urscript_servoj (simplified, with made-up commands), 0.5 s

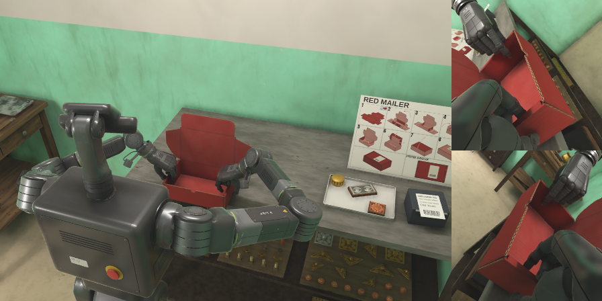R joints 65 47 -72 91 102 -58 -60, 484 -145 898, 14 7 -99, 0 100 7, 20, tips 15 22 124, 15 72 125, 7 44 75, -9 40 66, -21 39 60. L joints 54 37 -56 95 84 -65 -47, 478 89 896, 14 -6 -99, -5 100 -7, 0, tips 15 -35 124, 16 -55 124, 6 -46 62, -10 -43 56, -22 -41 51. Torso joints 317. Base. Camera -594 -537 1944, 75 28 -60, 33 -95 -3
right: servoj([1.1365, 0.8203, -1.2499, 1.5961, 1.7754, -1.0123, -1.0424])
right: rq_move(202)
right: set_thumb([0.015, 0.022, 0.124])
right: set_index([0.015, 0.072, 0.125])
right: set_middle([0.007, 0.044, 0.075])
right: set_ring([-0.009, 0.040, 0.066])
right: set_little([-0.021, 0.039, 0.060])
left: servoj([0.9373, 0.6542, -0.9793, 1.6582, 1.4643, -1.1264, -0.8143])
left: rq_move(254)
left: set_thumb([0.015, -0.035, 0.124])
left: set_index([0.016, -0.055, 0.124])
left: set_middle([0.006, -0.046, 0.062])
left: set_ring([-0.010, -0.043, 0.056])
left: set_little([-0.022, -0.041, 0.051])
set_torso([0.317])
set_base([0.000, 0.000, 0.0000])

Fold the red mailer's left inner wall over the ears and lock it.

right: servoj([1.1361, 0.8262, -1.2506, 1.6112, 1.7704, -1.0095, -1.0311])
right: rq_move(201)
right: set_thumb([0.015, 0.023, 0.124])
right: set_ring([-0.009, 0.041, 0.066])
left: servoj([0.9345, 0.6580, -0.9794, 1.6674, 1.4620, -1.1252, -0.8087])
left: rq_move(255)
left: set_thumb([0.016, -0.043, 0.122])
left: set_index([0.017, -0.048, 0.122])
left: set_ring([-0.011, -0.043, 0.056])
left: set_little([-0.021, -0.041, 0.052])
set_base([0.000, 0.000, 0.0002])
